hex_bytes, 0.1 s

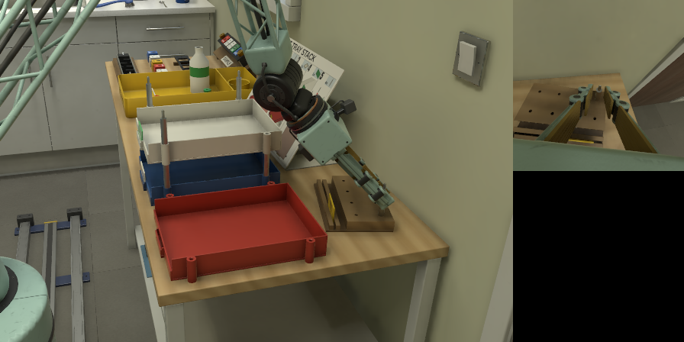R 282 586 1080, 69 73 2, 3 0 -100, 29. Base. Camera 668, 1 44 90, 100 -2 0

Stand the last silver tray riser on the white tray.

7F57FF82A800800800D51800800800
